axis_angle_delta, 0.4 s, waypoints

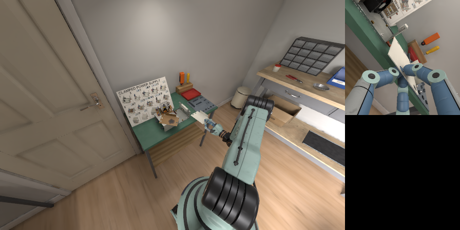R 374 -394 56, 100 3 -8, 7 -88 47, 0, tips 0 -6 146, 9 5 146, -5 4 146. Base. Camera 33 164 769, 56 -39 -73, -57 -82 0

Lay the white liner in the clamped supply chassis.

position: -0.5 8.2 -0.7; rotation: 0.97 -0.21 -0.15 7.7; thumb: 0.0 1.0 -0.5; index: -1.2 -0.7 -0.7; middle: 1.2 -0.8 -0.8
base: 0.0 0.0 0.0
